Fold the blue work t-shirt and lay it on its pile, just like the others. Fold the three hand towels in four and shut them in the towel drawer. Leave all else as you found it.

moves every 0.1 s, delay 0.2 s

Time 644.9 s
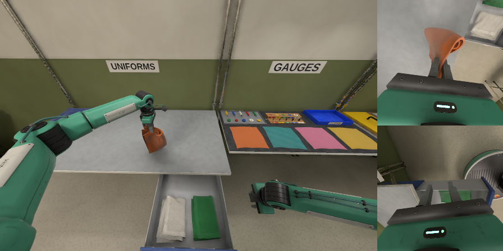C540 R577672305500597526497526403041e655585254 L445630388500600500499500400009e386574315 E500540

hold
hold
hold
hold
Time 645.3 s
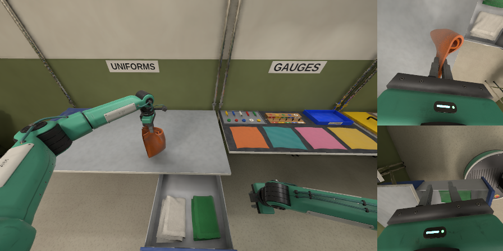C540 R577672305500597526497526403041e655585254 L445630388500600500499500400009e386574315 E500540

hold
hold
hold
hold
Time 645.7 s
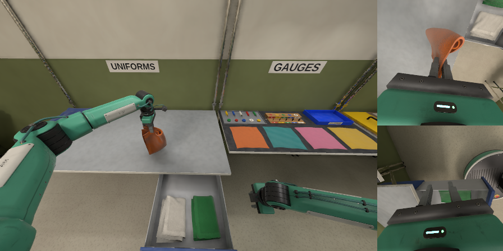C540 R577672305500597526497526403041e655585254 L445630388500600500499500400009e386574315 E500540

hold
hold
hold
hold
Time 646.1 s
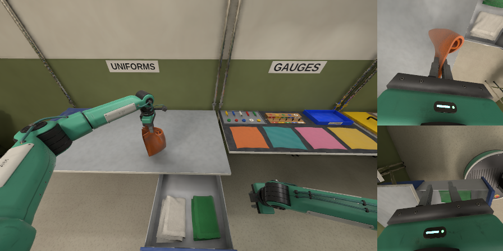C540 R577672305500597526497526403041e655585254 L445630388500600500499500400009e386574315 E500540

hold
hold
hold
hold
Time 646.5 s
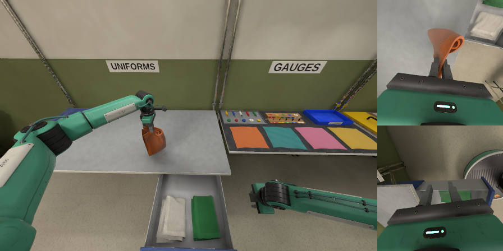C540 R577672305500597526497526403041e655585254 L445630388500600500499500400009e386574315 E500540

hold
hold
hold
hold
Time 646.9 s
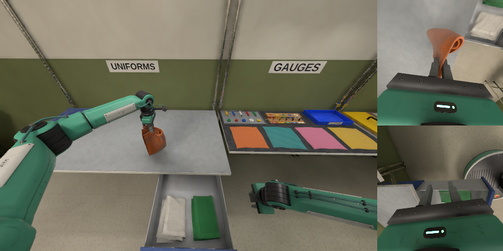C540 R577672305500597526497526403041e655585254 L445630388500600500499500400009e386574315 E500540

hold
hold
hold
hold
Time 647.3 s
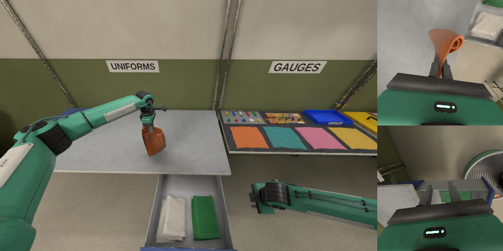C540 R577672305500597526497526403041e655585254 L445630388500600500499500400009e386574315 E500540

hold
hold
hold
hold
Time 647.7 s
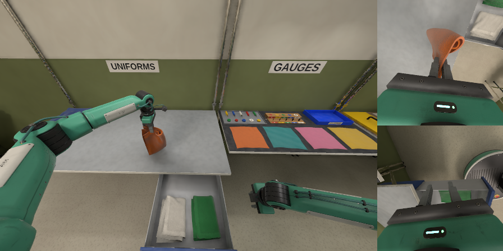C540 R577672305500597526497526403041e655585254 L445630388500600500499500400009e386574315 E500540

hold
hold
hold
hold
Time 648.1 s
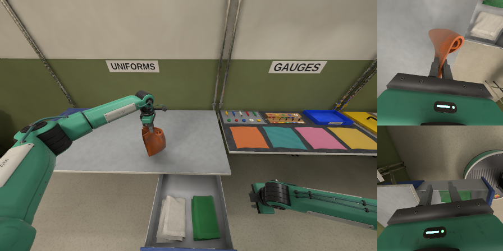C540 R577672305500597526497526403041e655585254 L445630388500600500499500400009e386574315 E500540

hold
hold
hold
hold
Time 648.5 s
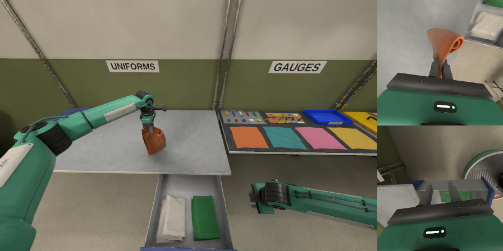C540 R577672305500597526497526403041e655585254 L445630388500600500499500400009e386574315 E500540

hold
hold
hold
hold
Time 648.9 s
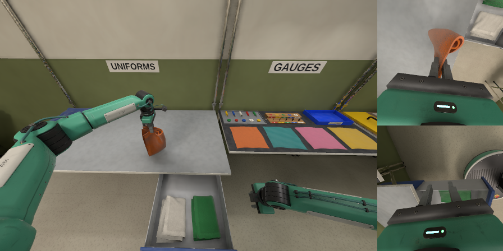C540 R577672305500597526497526403041e655585254 L445630388500600500499500400009e386574315 E500540

hold
L512499491
L524499484
L529499480
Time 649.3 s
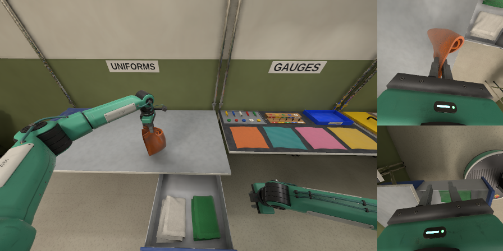C540 R577672305500597526497526403041e655585254 L447630387500600500499500400009e387574315 E500540

L529499480
L528499480
R499499499 L528500480499501499500
L528500480
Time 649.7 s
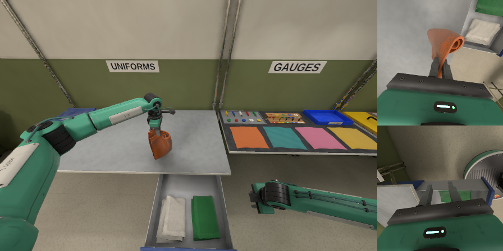C540 R577672305500597526497526403041e655585254 L459630379499600501499501400009e389575317 E500540

L528499480
L527499480
L527500480
L527500480
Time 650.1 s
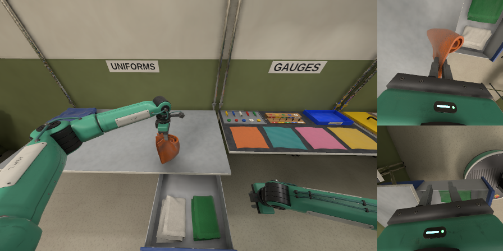C540 R577672305500597526497526403041e655585254 L471631371500600500499500400009e394576319 E500540

L527500480500501500500
L527500480
L527500479
L527500479
